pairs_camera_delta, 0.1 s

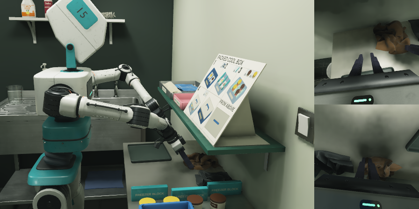R 168 309 1503, 53 81 27, -14 -23 96, 12. L 112 211 1684, 54 80 27, 13 24 -96, 30. Base. Camera 673, 1 -97 -24

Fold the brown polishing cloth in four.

R: position x=+0 y=+1 z=-1 rotation rx=-0.1 ry=+0.0 rz=+0.1 grip=-3 | L: position x=+0 y=+0 z=+0 | base forward=+0 left=+0 turn_left=+0.0
